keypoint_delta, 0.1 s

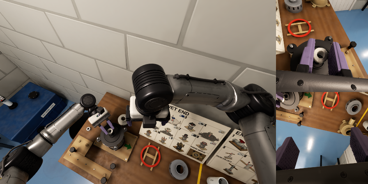R 28 386 149, 0 100 0, 100 0 2, 94. L -145 635 189, 62 41 -67, -74 0 -68, 27. Base. Camera 876, 0 84 54, 100 0 0

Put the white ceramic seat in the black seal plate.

R500500500 L500514500506498504494498493 B500500500
